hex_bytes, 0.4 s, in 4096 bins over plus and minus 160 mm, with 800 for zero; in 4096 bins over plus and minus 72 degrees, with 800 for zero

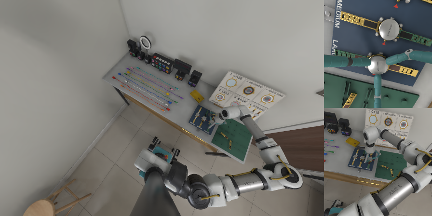R 427 942 222, 0 100 0, 72 0 69, 33, tips 0 -21 166, 21 12 167, -21 11 167. Base. Camera 950, -1 93 36, 100 1 0

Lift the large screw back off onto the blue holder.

7FD7FC7C3800800800E52800800800800800800800800800800800800
